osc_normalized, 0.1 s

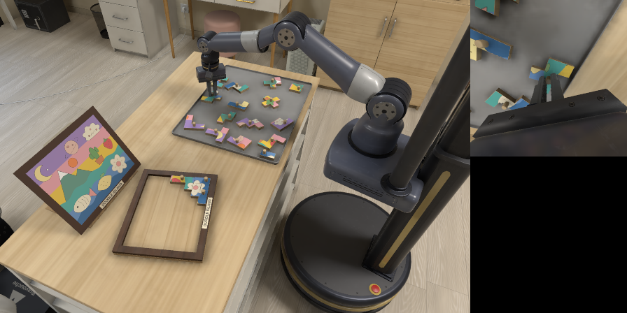R 712 41 832, 0 0 -100, 65 76 0, 10. Base. Camera 3 943 1645, 38 -58 -72, -84 -55 0

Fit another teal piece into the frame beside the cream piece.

[-0.001, 0.002, 0.031, 0.000, 0.000, 0.000, 0.99, 0.000, 0.000, 0.000]
